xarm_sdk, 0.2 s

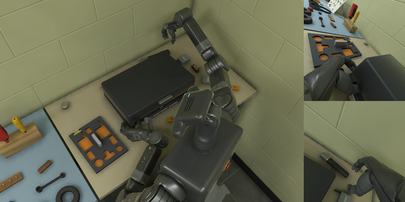R 520 -599 158, -12 5 -99, 93 -34 -13, 47, tips 15 16 124, 24 78 125, 7 77 125, -10 40 66, -21 39 59. L 405 -87 45, 67 -58 -47, -58 -80 17, 48, tips 15 -15 124, 24 -78 125, 6 -79 125, -10 -40 66, -21 -39 59. Base. Camera -101 427 1268, 33 -46 -82, -81 -59 0
right.set_servo_cartesian([520.2, -599.0, 157.9, -172.8, -0.4, 70.2])
right.set_gripper_position(415)
right.move_thumb(15.0, 15.6, 124.4)
right.move_index(23.6, 77.6, 125.3)
right.move_middle(6.6, 77.3, 125.2)
right.move_ring(-9.7, 39.9, 65.8)
right.move_little(-21.1, 39.2, 59.2)
left.set_servo_cartesian([404.7, -87.0, 44.7, 160.5, -60.3, -18.7])
left.set_gripper_position(426)
left.move_thumb(15.2, -15.4, 123.9)
left.move_index(23.5, -78.3, 125.0)
left.move_middle(6.5, -78.6, 124.9)
left.move_ring(-10.0, -40.1, 66.0)
left.move_little(-21.0, -39.3, 59.3)
base.move(0.0, 0.0, 0.0)

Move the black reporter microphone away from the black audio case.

right.set_servo_cartesian([566.4, -571.3, 137.2, -170.6, -0.3, 64.9])
right.set_gripper_position(417)
right.move_thumb(15.1, 15.4, 124.4)
right.move_index(23.6, 78.1, 125.3)
right.move_middle(6.6, 76.5, 125.4)
right.move_ring(-9.8, 39.8, 65.5)
right.move_little(-20.9, 39.1, 59.3)
left.set_servo_cartesian([405.6, -86.9, 45.1, 160.0, -60.1, -18.3])
left.set_gripper_position(417)
left.move_thumb(18.9, -16.3, 124.1)
left.move_index(23.6, -78.4, 125.0)
left.move_middle(6.6, -79.1, 124.9)
left.move_ring(-10.1, -40.1, 65.8)
left.move_little(-21.4, -39.3, 58.6)
base.move(0.1, 0.2, 0.0)
